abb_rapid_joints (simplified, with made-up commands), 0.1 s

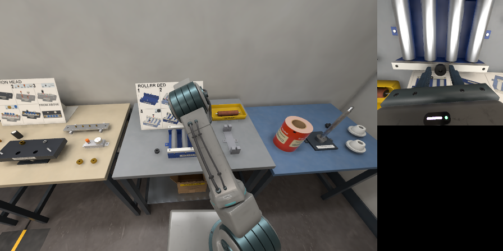R joints -31 51 -29 80 27 56 165, 652 144 86, 1 0 -100, -19 98 0, 44. Torso joints 533. Base. Camera 5 150 727, 70 0 -71, -1 -100 0
MoveAbsJ [-31.1,51.2,-29.1,79.6,27.2,55.9,165.1], v10, fine, tool0;
g_MoveTo 44.4;
Set_torso [533.3];
Set_base [0.0,0.0,0.0];

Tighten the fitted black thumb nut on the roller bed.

MoveAbsJ [-28.0,50.0,-23.7,79.5,22.3,54.7,144.6], v300, fine, tool0;
